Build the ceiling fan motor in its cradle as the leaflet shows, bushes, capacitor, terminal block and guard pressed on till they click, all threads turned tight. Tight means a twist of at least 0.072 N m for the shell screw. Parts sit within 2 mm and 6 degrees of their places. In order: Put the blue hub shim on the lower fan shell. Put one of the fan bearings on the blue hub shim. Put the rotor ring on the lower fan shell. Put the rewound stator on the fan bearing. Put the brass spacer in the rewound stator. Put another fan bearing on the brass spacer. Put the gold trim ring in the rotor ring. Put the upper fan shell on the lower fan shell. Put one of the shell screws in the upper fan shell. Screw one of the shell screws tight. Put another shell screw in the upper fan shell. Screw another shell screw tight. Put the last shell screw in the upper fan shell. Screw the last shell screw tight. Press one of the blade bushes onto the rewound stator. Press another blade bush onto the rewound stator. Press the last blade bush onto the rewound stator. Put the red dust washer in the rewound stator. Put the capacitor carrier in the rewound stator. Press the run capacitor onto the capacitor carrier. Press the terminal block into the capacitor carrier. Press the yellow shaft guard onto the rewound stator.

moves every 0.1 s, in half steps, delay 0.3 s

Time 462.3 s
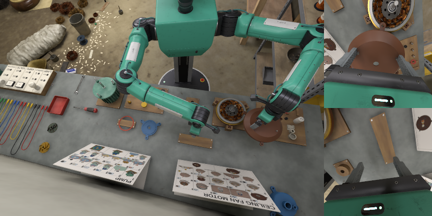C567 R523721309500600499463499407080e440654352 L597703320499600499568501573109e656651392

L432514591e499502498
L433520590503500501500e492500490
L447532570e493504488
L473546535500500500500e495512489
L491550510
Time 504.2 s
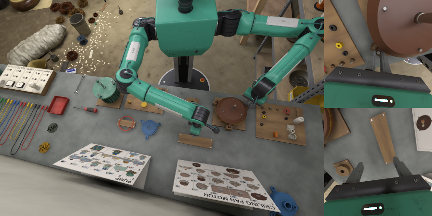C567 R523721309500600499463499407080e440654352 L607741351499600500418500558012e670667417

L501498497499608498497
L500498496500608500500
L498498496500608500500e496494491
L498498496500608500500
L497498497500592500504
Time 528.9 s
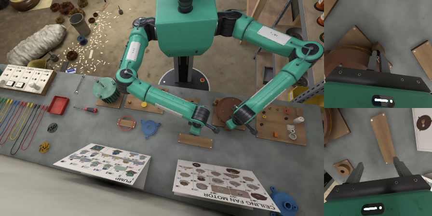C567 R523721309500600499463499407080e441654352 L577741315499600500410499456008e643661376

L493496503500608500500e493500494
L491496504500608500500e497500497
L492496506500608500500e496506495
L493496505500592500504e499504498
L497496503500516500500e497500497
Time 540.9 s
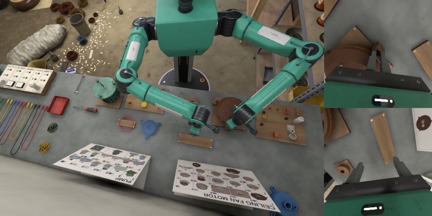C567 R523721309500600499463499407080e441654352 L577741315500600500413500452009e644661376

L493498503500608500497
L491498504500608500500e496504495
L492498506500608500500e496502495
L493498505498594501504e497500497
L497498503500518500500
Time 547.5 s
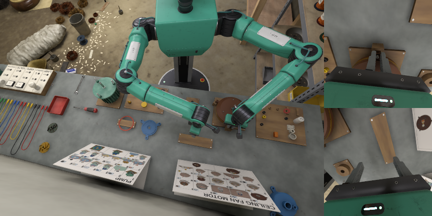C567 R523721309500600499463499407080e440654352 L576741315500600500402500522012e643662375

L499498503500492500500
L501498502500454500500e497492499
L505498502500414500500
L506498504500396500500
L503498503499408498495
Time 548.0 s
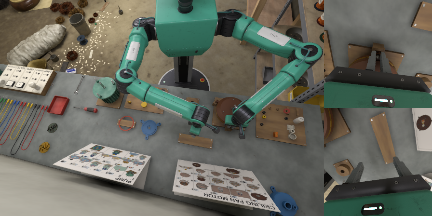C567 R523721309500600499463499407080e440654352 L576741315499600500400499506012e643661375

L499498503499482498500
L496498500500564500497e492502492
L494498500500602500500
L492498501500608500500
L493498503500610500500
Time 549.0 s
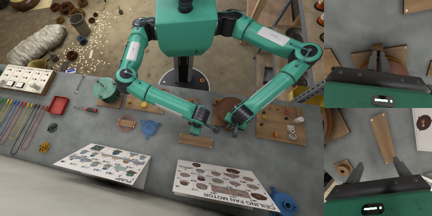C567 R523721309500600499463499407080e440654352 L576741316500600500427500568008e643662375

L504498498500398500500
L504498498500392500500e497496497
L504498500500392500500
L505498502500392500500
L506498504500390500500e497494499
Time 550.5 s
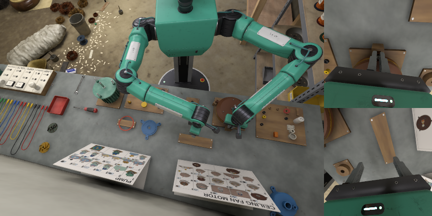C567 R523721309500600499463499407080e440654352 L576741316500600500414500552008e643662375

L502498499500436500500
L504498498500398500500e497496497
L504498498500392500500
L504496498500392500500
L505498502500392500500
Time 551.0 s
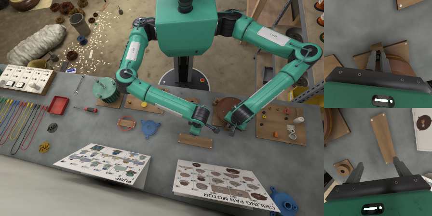C567 R523721309500600499463499407080e440654352 L576741316500600500412500547012e643662375

L506498504500392500500e497494499
L504498505500406500495
L497496503499482498500
L494496500499564498500
L492496501500602500500
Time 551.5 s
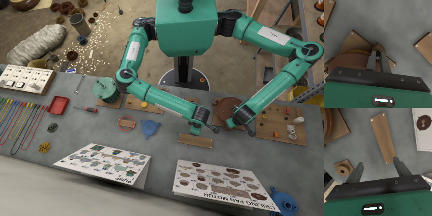C567 R523721309500600499463499407080e440654352 L578741316499600500412499453011e644661376

L492496501500608500500e492504492
L493496503500608500497e493498494
L493496505500608500500
L493496505500608500500
L494496507500592500504
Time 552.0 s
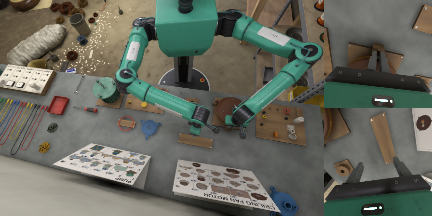C567 R523721309500600499463499407080e440654352 L576741315500600500406500533008e643661375

L497496503500516500500
L502498499500436500500e493498494
L504498498500400500500
L504498498500400500500
L503498501500436500500
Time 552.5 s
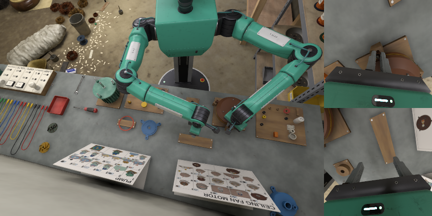C567 R523721309500600499463499407080e440654352 L576741316500600500423500564012e643662375

hold
hold
L496498502500500500500
hold
L499498503500492500500
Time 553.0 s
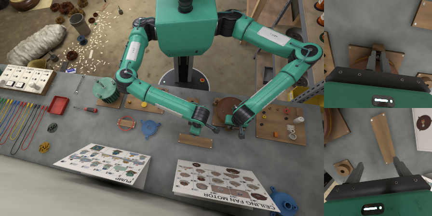C567 R523721309500600499463499407080e440654352 L576741315499600500402499521012e643662375

L501498502500456500500e497496497
L503498501500414500500
L505498502499396498500
L506498504499406498495e497496499
L499498503500482500500
L494496500500564500497
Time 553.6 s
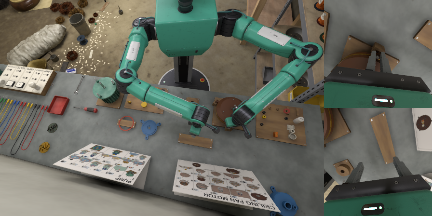C567 R523721309500600499463499407080e440653352 L577741315499600500403499477012e643662375

L492496501500602500500
L492496501500608500500e492504492
L491496504500608500500e493496494
L492496506500608500500
L492496506500608500500
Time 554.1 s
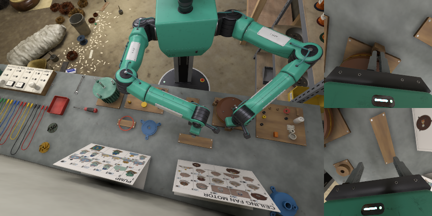C567 R523721309500600499463499407080e440654352 L576742315500600500401500513008e643662375

L494496507500594500504
L497496503500516500500
L502496499500436500500e497496497
L504498498500400500500
L504498498498392501500
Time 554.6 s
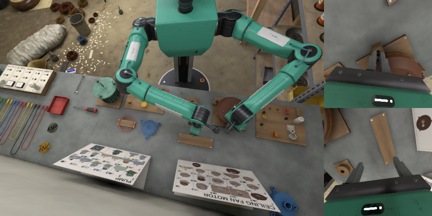C567 R523721309500600499463499407080e440654352 L575741316500600500439500580012e643663375

L504500500500392500500e497500497
L505498502500392500500
L505496502500390500500
L504498505500406500495e497494499
L499498503500484500500
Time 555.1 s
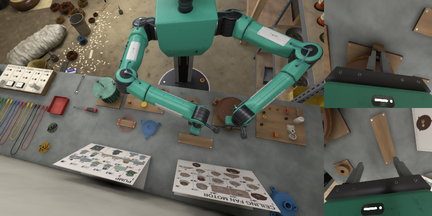C567 R523721309500600499463499407080e440654352 L577741315500600500401499487012e643661375

L494498500499564498500
L492498501499602498500
L492498501500608500497
L491498504500608500500e492506492
L492498506500608500500e493498494
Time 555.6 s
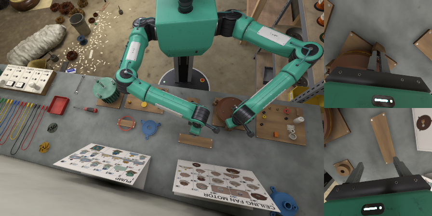C567 R523721309500600499463499407080e440654352 L577741315500600500402500482008e643661375

L492498506500608500500
L494498507500592500504
L497498503500518500500
L502496499500436500500
L504496498501398502500e497498497
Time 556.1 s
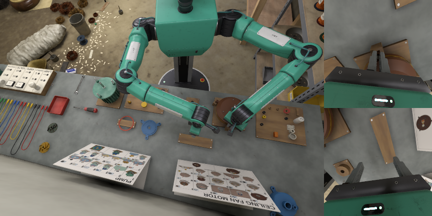C567 R523721309500600499463499407080e440654352 L575741316500600500438500579011e643662375

L504498498500392500500
L504498500500392500500
L505498502500392500500e501494502
L505498502500392500500
L503498503500408500495
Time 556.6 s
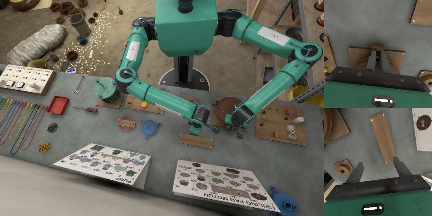C567 R523721309500600499463499407080e440653352 L576741315500600500402500518012e643662375

L499496503499484498500
L494496500499564498500
L492496501500602500500e492504492
L492496501500608500497e492504492
L491496504500606500500e496506495
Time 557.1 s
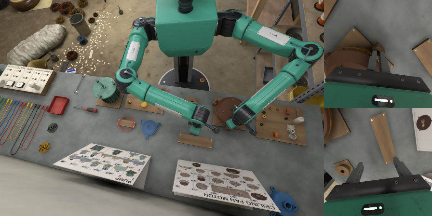C567 R523721309500600499463499407080e440654352 L577741315500600500404500473009e643662375

L492496506500608500500e497502497
L492496506500610500500e497500497
L494496507500594500504
L497496503500516500500
L502498499500434500500
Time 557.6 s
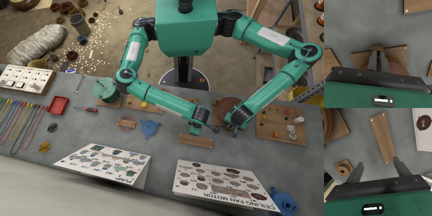C567 R523721309500600499463499407080e440654352 L575742316500600500427500568008e643662375

L504498498501398502500
L504498498500400500500e497498497
L502498499500436500500
hold
L499498503
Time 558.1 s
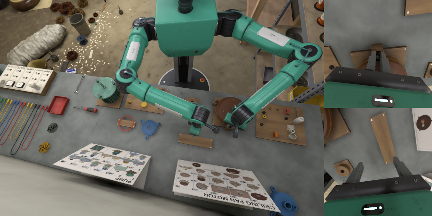C567 R523721309500600499463499407080e440654352 L576741315500600500405500530012e643662375

hold
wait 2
L501498502500454500500
L505498502500408500500e497498497
L506498504500392500500
L504496505499406498495
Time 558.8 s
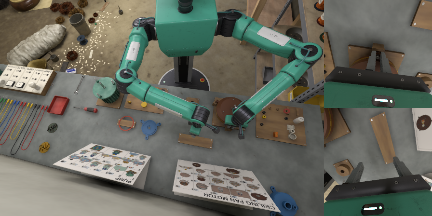C567 R523721309500600499463499407080e440654352 L576741315499600500401499517012e643662375

L499498503499482498500
L494498500500564500500e493500494
L492498501500602500500
L492498501500608500497
L493498503500608500504
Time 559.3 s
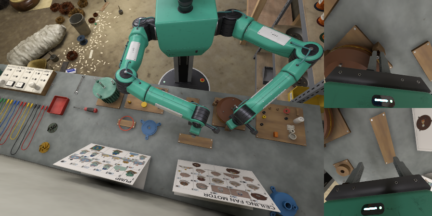C567 R523721309500600499463499407080e440654352 L577741315500600500407500463008e643661375

L492498506500608500500e496504495
L492498506500608500500e497498497
L493498505500594500510
L497498503500516500504
L503498501500436500500
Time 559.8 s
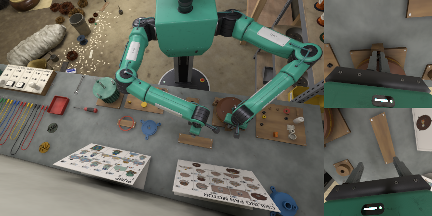C567 R523721309500600499463499407080e440654352 L576741316500600500420500560008e643662375

L506496500500400500500e500496500
L506496498500392500500
L504498498500390500500
L503500503500392500500e497500497
L506498504500392500500
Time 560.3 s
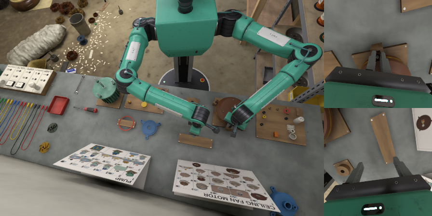C567 R523721309500600499463499407080e440654352 L576741315500600500407500538012e643662375

L504496505500406500495
L499498503500482500500
L494498500499564498500e493496494
L492498501499602498500
L492498501500610500500
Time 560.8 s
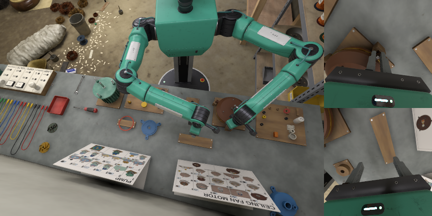C567 R523721309500600499463499407080e440654352 L577741316499600500413499451009e644662376

L493498503500608500497
L493498503500608500500e496506495
L492498506500608500500e497498497
L493498505500594500504
L497498503500518500500
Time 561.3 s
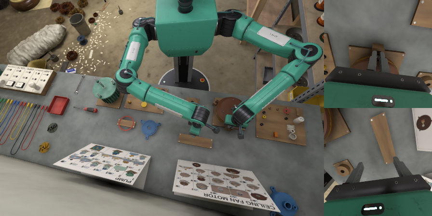C567 R523721309500600499463499407080e440654352 L576741315500600500406500533008e643662375

L500498500500436500500
L504498498500398500500
L506496498500390500500e497498497
L504496500498392501500
L505498502498392501500
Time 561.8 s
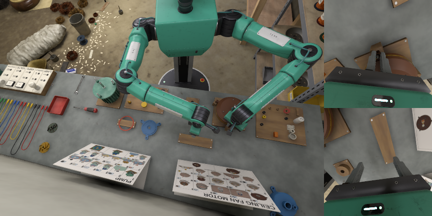C567 R523721309500600499463499407080e440654352 L575741316500600500423500564012e643662375

L506500504500392500500e497494499
L503498503500406500495
L498496501500484500500
L494496500500564500500
L492496501499602498500
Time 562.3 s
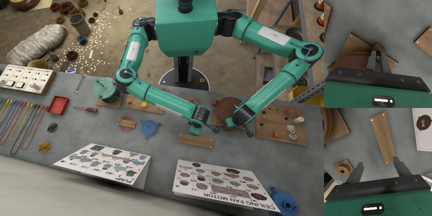C567 R523721309500600499463499407080e440654352 L577742315499600500406499467012e644661376

L492496501499608498497e492502492
L493496503500608500500e493500494
L492496506500608500500e496506495
L492496506500608500500e496506495
L494496507500594500504e497500497
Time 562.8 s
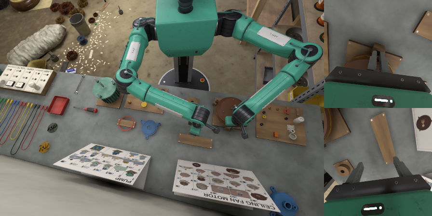C567 R523721309500600499463499407080e440654352 L576742315500600500403500523008e643662375

L497496503500518500500
L500496500500436500500
L504498498500398500500
L506500498500398500500
L502498499500436500500
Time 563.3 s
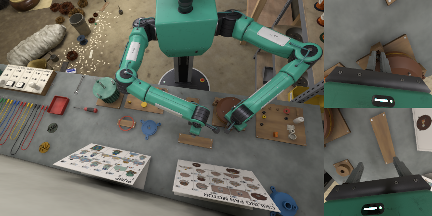C567 R523721309500600499463499407080e440654352 L575741316500600500430500571012e643662375

L499496503500478500500
hold
L499498503
hold
hold
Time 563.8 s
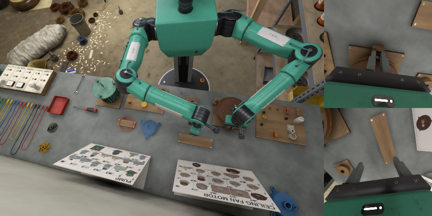C567 R523721309500600499463499407080e440654352 L576741315500600500402500520012e643662375

hold
L499498503
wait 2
L501498502500454500500e497494497
L504498500500408500500
L505496502500394500500
L504498505500408500495
L499498503500482500500e497498497
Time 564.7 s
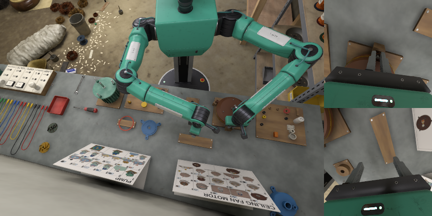C567 R523721309500600499463499407080e440653352 L577741315499600500401499487012e643661375

L494498500499564498500
L494498500499602498500
L493498503500608500500e493502494
L493498503500608500497
L493498505500610500500
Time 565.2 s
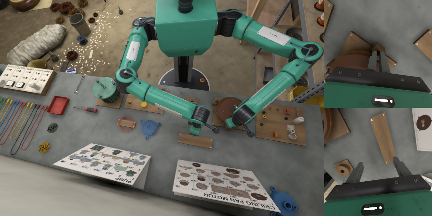C567 R523721309500600499463499407080e440654352 L577741315500600500400500493008e643662375

L494498507500608500500
L496498506500592500504
L499498503500516500500e497496497
L502498499500436500500
L504498498500398500500
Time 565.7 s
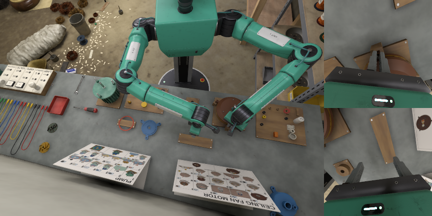C567 R523721309500600499463499407080e440654352 L575741316500600500439500579012e643663375

L504498498500392500500
L504498500500392500500e497498497
L505498502500392500500
L503496503500392500500
L503498503499408498495e497494499
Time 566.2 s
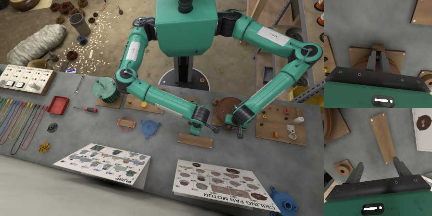C567 R523721309500600499463499407080e440654352 L577742315499600500400499508012e643662375

L499498503499482498500
L494496502500564500500
L493496503500602500500
L493496503500610500500e492504492
L493496505500610500497e492504492
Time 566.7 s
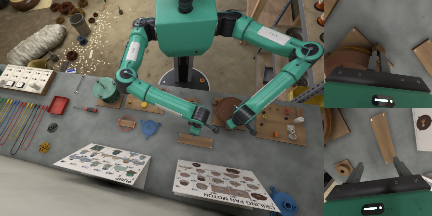C567 R523721309500600499463500407080e440654352 L577741315499600500404499472008e644661376

L493496505499610498500e492506492
L494496507499610498500e496506495
L496496506500594500504e497502497
L500496504500518500500
L503496501500438500500
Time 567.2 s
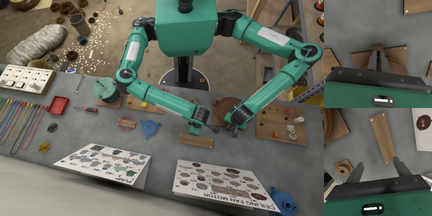C567 R523721309500600499463499407080e440654352 L575742316500600499426500568008e643662375

L504498498500400500500
L503498497500392500500e493498494
L504498498500392500500
L505498502500392500500
L506498504500392500500e500498500
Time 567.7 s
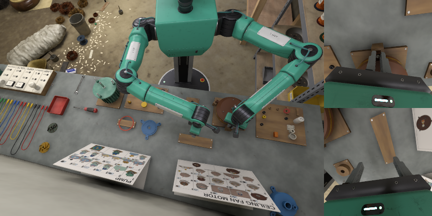C567 R523721309500600499463499407080e440654352 L576741315500600500404500528012e643662375

L504498505500406500495
L499498503500484500500
L494498502500564500500
L492498501500602500500e493500494
L493498503499610498500e490500491
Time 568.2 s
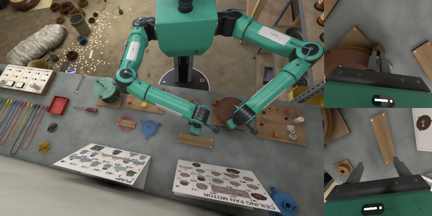C567 R523721309500600499463499407080e440654352 L577741315499600500410499456008e644661376

L493498503499610498497e492506492
L493498505500608500504e496506495
L494498507500608500500e496506495
L496498506500594500510e497502497
L498498501500518500504
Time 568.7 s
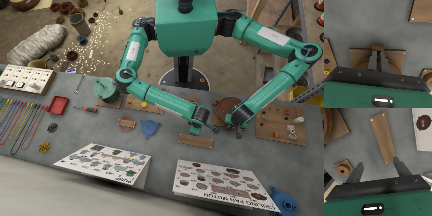C567 R523721309500600499463499407080e440654352 L576741316500600500414500551008e643662375

L503498501502436499500
L504498500500398500500
L504498498500400500500
L500498500500438500500
L498496501500478500500
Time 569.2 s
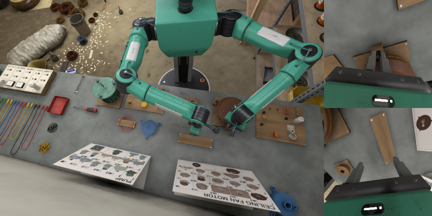C567 R523721309500600499463499407080e440654352 L576741316500600500412500547012e643662375

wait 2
L499498503
hold
L499498503500482500500
L501498502500452500500e497496497
L501498502500432500500
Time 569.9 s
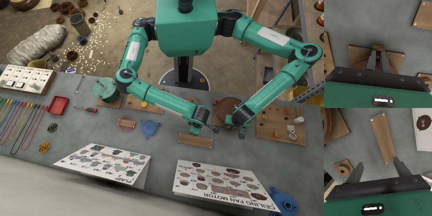C567 R523721309500600499463499407080e440654352 L577741315499600500402500521012e643662375

L502498504500426500500
L502498504500442500488
L501498502499472498500
hold
hold
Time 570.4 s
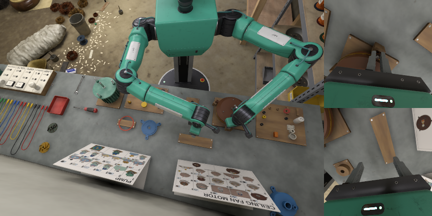C567 R523721309500600499463499407080e440654352 L577741315499600500404499471012e644662376

L498498501500518500500
L496498502500548500500e493500494
L494498502500568500500
L494498502500574500500
L494498502500576500500
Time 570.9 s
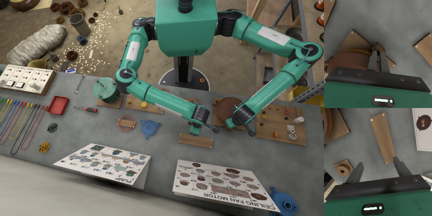C567 R523721309500600499463499407080e440654352 L577741315500600500403500474008e643662375

L494498502500576500500e497498497
L495498504500576500500
L495498504500576500500
L495498504500558500500
L497498503500528500500
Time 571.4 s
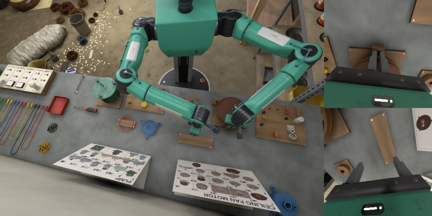C567 R523721309500600499463499407080e440654352 L576741315500600500410500543008e643662375

hold
hold
L499498503500500500510
L499498503500500500506
hold
